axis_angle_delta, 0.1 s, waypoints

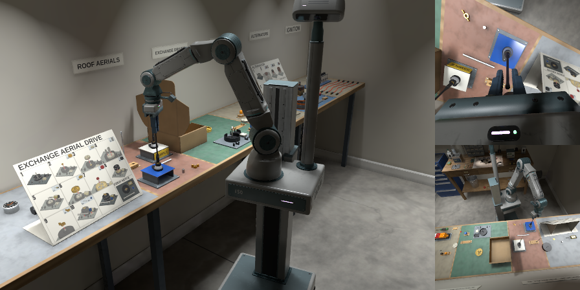R 142 -467 1092, 0 0 -100, 97 26 0, 16. Base. Camera 1414 423 1637, -84 -39 -38, -42 91 -2

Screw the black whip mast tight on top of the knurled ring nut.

position: 0.0 0.0 0.0; rotation: 0.00 0.00 1.00 40.9
base: 0.0 0.0 0.0
